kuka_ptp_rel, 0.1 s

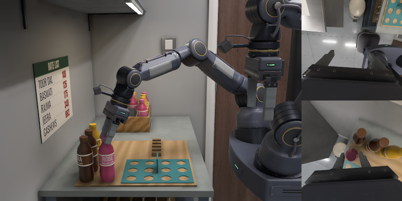R joints -29 63 7 52 -29 53 13, 641 124 164, 37 21 -91, 49 -87 0, 45. L joints -8 -26 -15 104 -27 98 -10, 218 382 335, 0 0 -100, 0 -100 0, 110. Torso joints 536. Base. Camera 437 1048 510, 5 -97 -23, -100 -5 -2

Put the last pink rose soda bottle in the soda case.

R: GRIP(25.6)
